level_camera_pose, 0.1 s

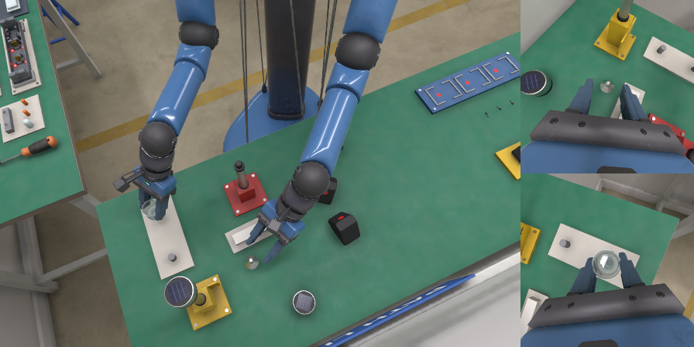R -315 843 281, -29 86 -42, -82 0 57, 42. L -39 840 176, -51 71 -49, -69 1 72, 50. Base. Camera 920, -4 91 40, 100 5 0
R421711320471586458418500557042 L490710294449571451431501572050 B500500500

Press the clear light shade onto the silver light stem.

R422705321472586458417500556032
